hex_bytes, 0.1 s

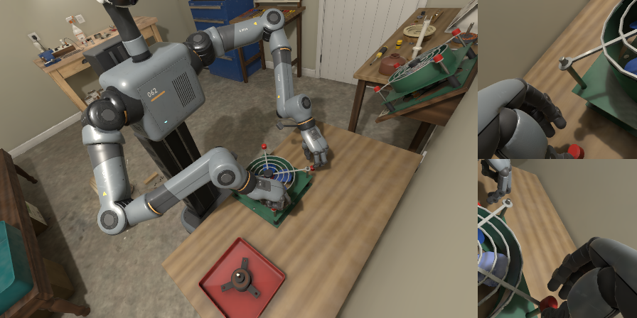R -14 598 360, 0 100 0, 100 0 -6, 21, tips 17 28 123, 25 65 125, 6 65 125, -13 40 63. L 155 675 573, 1 100 0, -46 0 89, 30, tips 16 -23 123, 26 -70 125, 6 -70 124, -13 -40 67. Base. Camera 731, -15 72 68, 98 20 0

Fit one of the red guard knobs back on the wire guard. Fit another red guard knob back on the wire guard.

8028067E7800800800E178008008008027EC8018007EA8018008008008057FE7E280F8037FFAF4800800800800800800800800800800800800800800800
